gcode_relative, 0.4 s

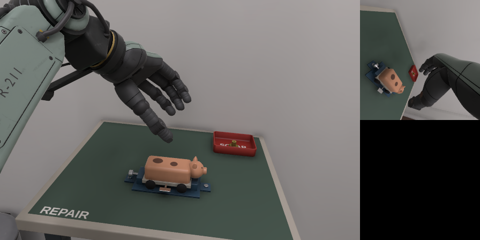R 521 -102 955, 8 -64 -76, 100 9 3, 91, tips 19 1 148, 27 111 150, 5 111 150, -16 111 145. Camera 74 -191 1173, 89 14 -43, 18 -98 6

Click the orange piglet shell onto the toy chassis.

M2
